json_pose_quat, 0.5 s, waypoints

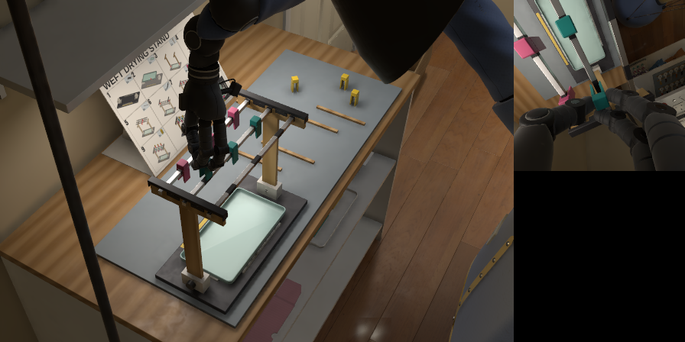R 744 75 374, -5 25 -97, -82 54 18, 4, tips 0 -17 176, 15 17 179, -15 3 175. Base. Camera 248 908 1318, 29 -64 -71, -91 -41 0
{"arm": {"position": [0.744, 0.075, 0.374], "rotation": [0.037, -0.465, 0.876, 0.123], "gripper": 0.004, "thumb": [0.000, -0.017, 0.176], "index": [0.015, 0.017, 0.179], "middle": [-0.015, 0.003, 0.175]}, "base": [0.000, 0.000, 0.000]}

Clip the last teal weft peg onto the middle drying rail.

{"arm": {"position": [0.744, 0.075, 0.362], "rotation": [0.038, -0.465, 0.876, 0.123], "gripper": 0.000, "thumb": [0.000, -0.009, 0.173], "index": [0.015, 0.004, 0.174], "middle": [-0.015, 0.003, 0.174]}}
